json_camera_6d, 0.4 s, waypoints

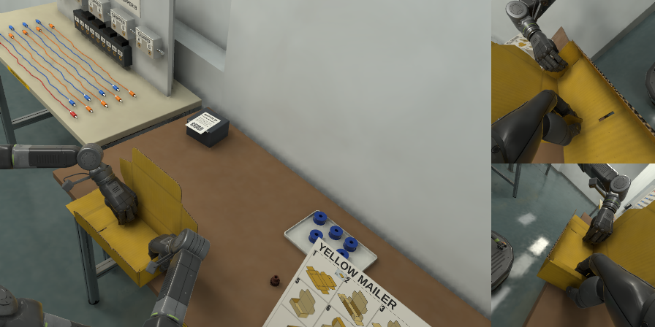R -238 287 1366, -14 72 68, -65 -58 49, 4, tips 15 40 123, 20 57 123, 4 59 123, -12 61 120, -27 62 109. L -375 172 1493, 0 70 71, -77 -46 45, 0, tips 17 -39 123, 20 -50 125, 5 -49 124, -12 -46 120, -27 -48 109. Base. Camera 1171, 12 -74 -66
{"right": {"position": [-0.238, 0.287, 1.366], "rotation": [-0.749, 0.373, -0.548, -0.648, -0.584, 0.489], "gripper": 0.004, "thumb": [0.015, 0.040, 0.123], "index": [0.020, 0.057, 0.123], "middle": [0.004, 0.059, 0.123], "ring": [-0.012, 0.061, 0.120], "little": [-0.027, 0.062, 0.109]}, "left": {"position": [-0.375, 0.172, 1.493], "rotation": [-0.640, 0.550, -0.536, -0.768, -0.457, 0.449], "gripper": 0.000, "thumb": [0.017, -0.039, 0.123], "index": [0.020, -0.050, 0.125], "middle": [0.005, -0.049, 0.124], "ring": [-0.012, -0.046, 0.120], "little": [-0.027, -0.048, 0.109]}, "base": [0.000, 0.000, 0.000]}

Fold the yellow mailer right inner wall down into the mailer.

{"right": {"position": [-0.242, 0.301, 1.378], "rotation": [-0.751, 0.360, -0.554, -0.645, -0.582, 0.496], "gripper": 0.000, "thumb": [0.019, 0.071, 0.106], "index": [0.020, 0.044, 0.118], "middle": [0.004, 0.054, 0.121], "ring": [-0.012, 0.060, 0.120], "little": [-0.027, 0.059, 0.108]}, "left": {"position": [-0.379, 0.183, 1.498], "rotation": [-0.645, 0.537, -0.544, -0.764, -0.465, 0.446], "gripper": 0.000, "thumb": [0.019, -0.070, 0.106], "index": [0.019, -0.030, 0.115], "middle": [0.005, -0.043, 0.121], "ring": [-0.012, -0.045, 0.119], "little": [-0.026, -0.049, 0.109]}, "base": [0.000, 0.000, 0.000]}
